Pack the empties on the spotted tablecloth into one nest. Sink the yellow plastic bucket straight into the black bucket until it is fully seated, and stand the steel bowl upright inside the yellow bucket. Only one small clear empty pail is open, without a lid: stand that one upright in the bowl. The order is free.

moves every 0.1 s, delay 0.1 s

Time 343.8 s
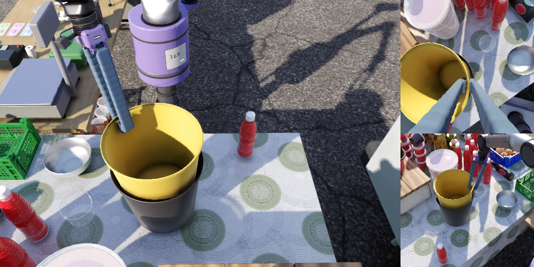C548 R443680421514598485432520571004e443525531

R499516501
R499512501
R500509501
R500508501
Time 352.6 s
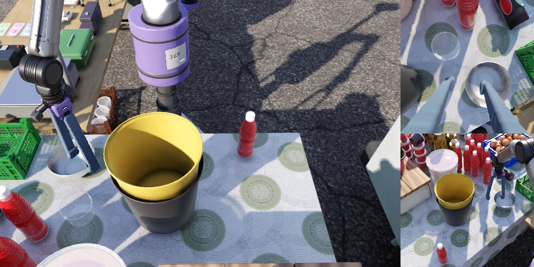C548 R391741432500600500419500558090e416557503

R499524500
R500520500
R500515500
R500507501
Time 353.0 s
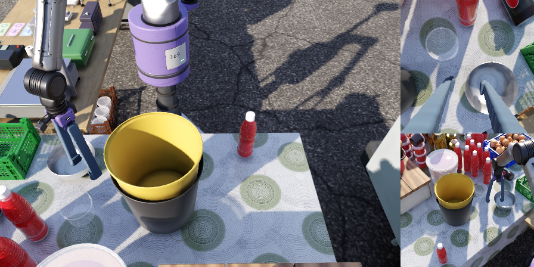C548 R390751431500600500419500558090e414564498

R500501501
hold
hold
R500499500500500500460
R500499501500500500460
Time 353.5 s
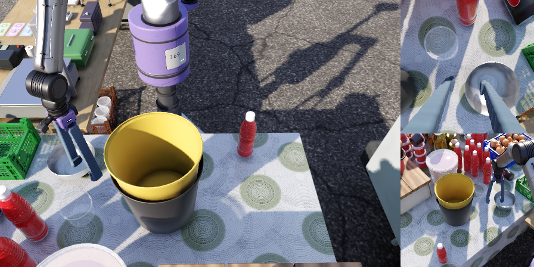C548 R390753431500600500419500558090e414565497

R500499501500500500460
R500498500500500500460
R499498500500500500460
R499499501500500500468
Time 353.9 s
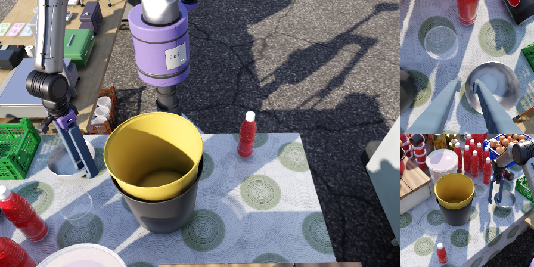C548 R390753431500600500419500558032e414565497

R500499501
hold
R501496500
R500487500
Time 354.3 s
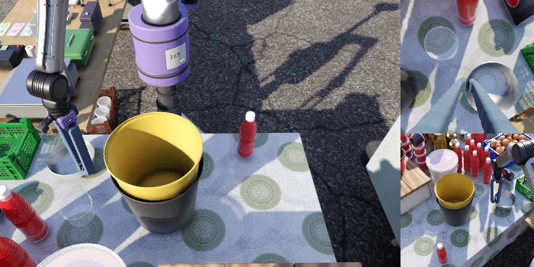C548 R390752431499600501419499558004e415565497

R500473500
R500461500
R499451501
R500446500
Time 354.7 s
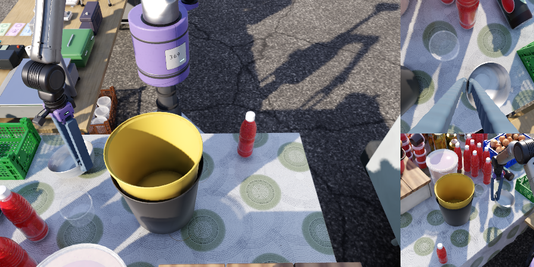C548 R390742431500600499419500558002e416558502

R500445500
R500445500
R499445500
R499446501
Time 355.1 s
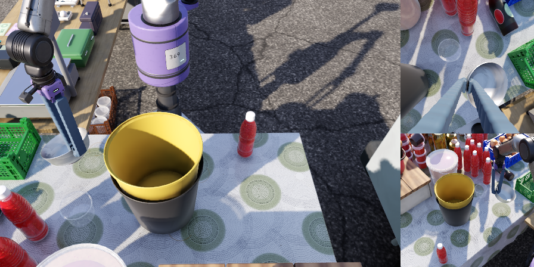C548 R390719431500600499419501558002e419546512

R500446501
R500445500
R500446500
R500446500
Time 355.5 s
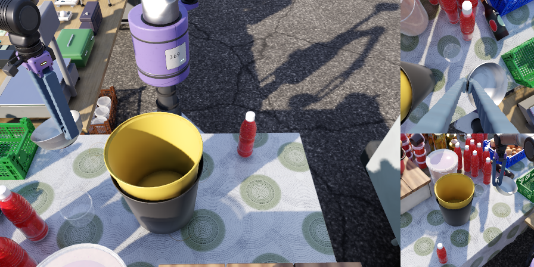C548 R390695431500600499419501558002e422537521

R502445499
R505446498
R511449495
R518452492
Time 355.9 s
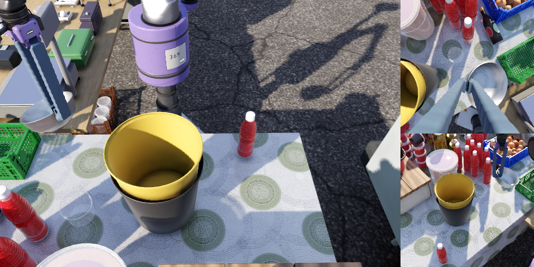C548 R391672431500600499419500558002e426531527

R527457489
R535463485
R540472482
R544481480
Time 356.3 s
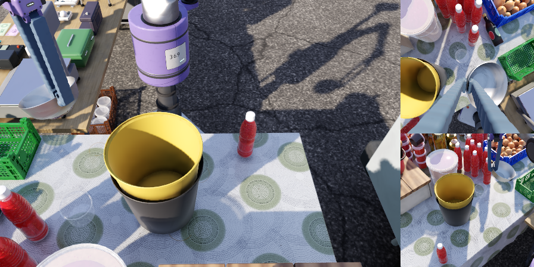C548 R403653426499600500419500558002e432528528

R547489479
R548494478
R548497479
R548498479
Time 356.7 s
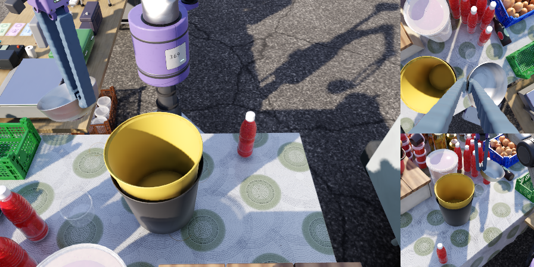C548 R423648417499600500419499558002e441531522

R548498479
R548498479
R548499478
R548499479
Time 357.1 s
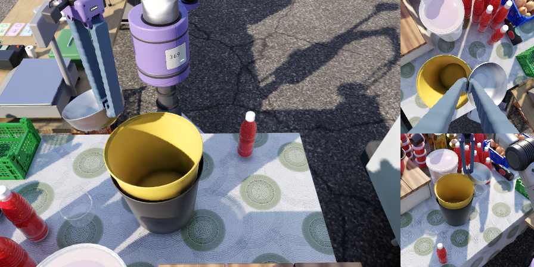C548 R444648407499600500419499558002e450537515

R548498479
R548498479
R547500479
R546502480
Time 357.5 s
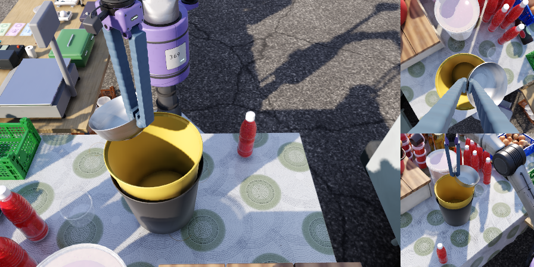C548 R465648398499600500419499559002e460546505

R537505484
R523510490
R510509496
hold
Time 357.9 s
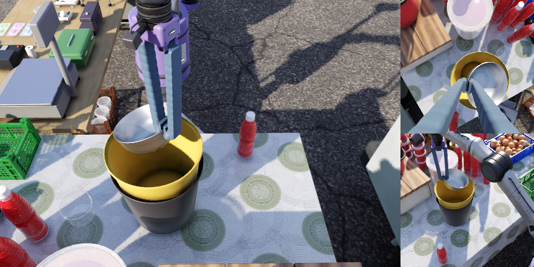C548 R482651390499600500419499558002e469556497

hold
R499498501
hold
hold
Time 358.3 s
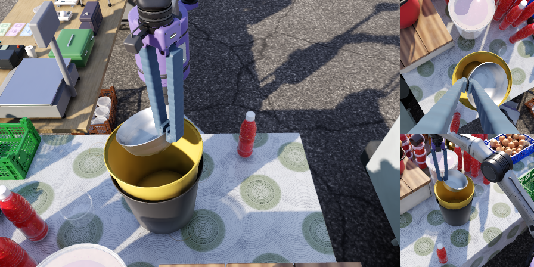C548 R482652390500600499419501558002e469556497

hold
R498498502
hold
hold
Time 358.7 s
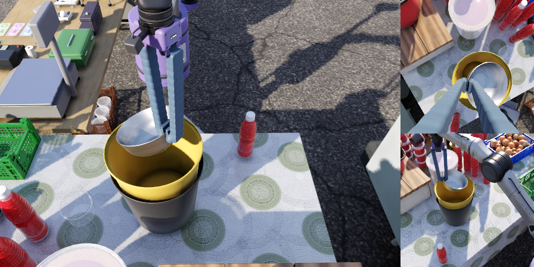C548 R482653390500600500419500558002e469556497

hold
R499508501
R499520500
R499534500
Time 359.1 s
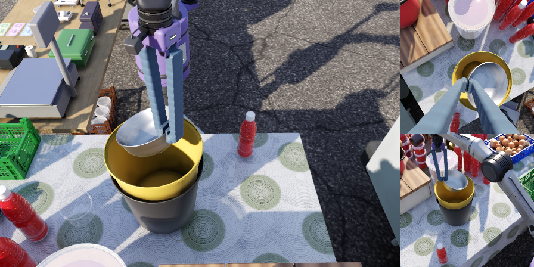C548 R482654390500600500419500558002e468556497

R499543500
R499548501
R499550501
R499550501
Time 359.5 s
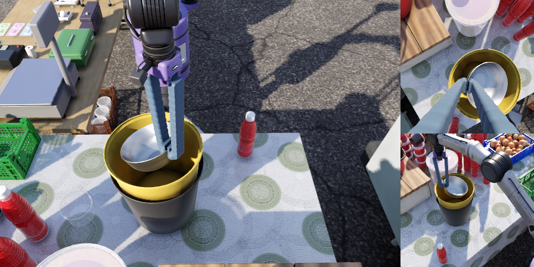C548 R482673389500600500419500558002e469557496

R500549501
R500549501
R500549501
R499550500
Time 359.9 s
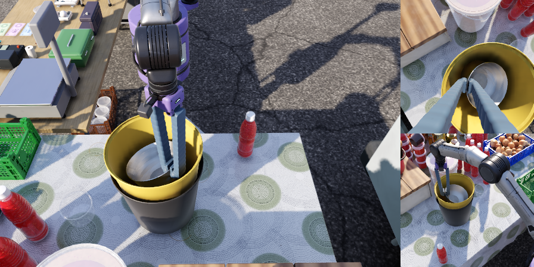C548 R482696390500600500419500558002e469562493

R499547501
R499541502
R499534501
R499527501
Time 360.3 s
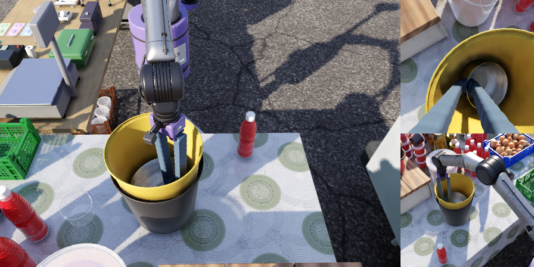C548 R482717389500600500419500558002e470569488

R500521501
R500518502
R500517501
R499515500
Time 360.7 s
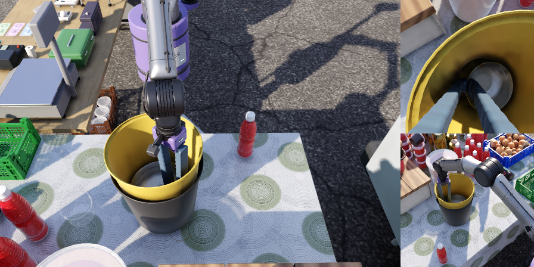C548 R482728390500600500419500558002e470574485

R499515500
R499511501
hold
hold
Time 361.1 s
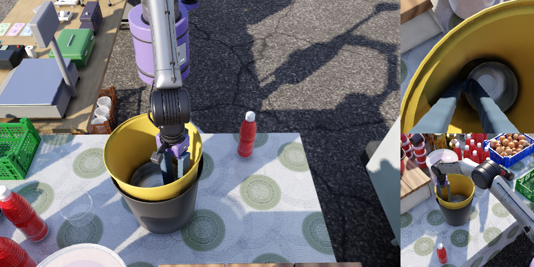C548 R482733389497600501419497558004e472578483

hold
R498500502499500497511
R498498502
R498497502
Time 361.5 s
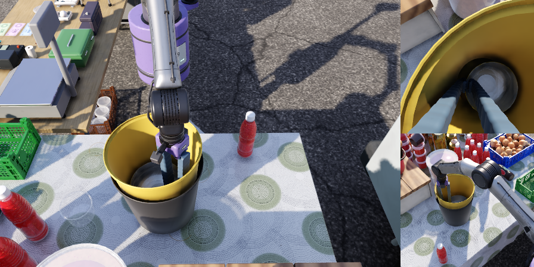C548 R482733390498600501419497558010e471578483

R498494501
R499488501
R500480500
R500467501
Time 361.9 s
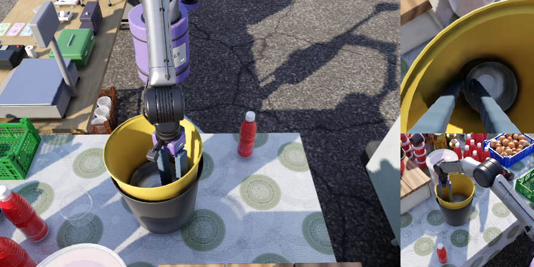C548 R481732390500600500419500558017e470575485

R500457501
R499451501
R500449501
R499448501
